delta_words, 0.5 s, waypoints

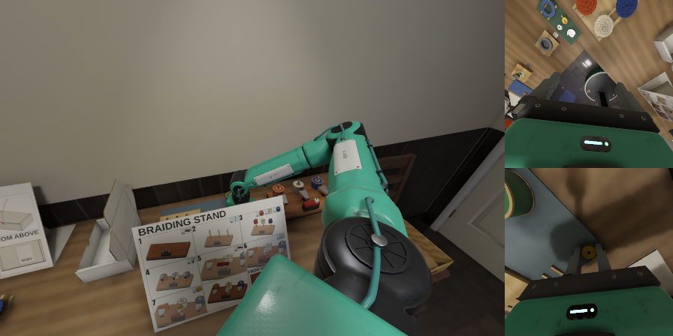R -42 663 553, 0 100 0, 96 0 -29, 27. L -657 307 -17, 0 100 0, 60 0 80, 110. Base. Head -53 35. Camera 683, 0 58 82, 100 0 0

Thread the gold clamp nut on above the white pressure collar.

R up 22 tipaway 0 close 27 L right 0 tipaway 0 B500501500 E500500
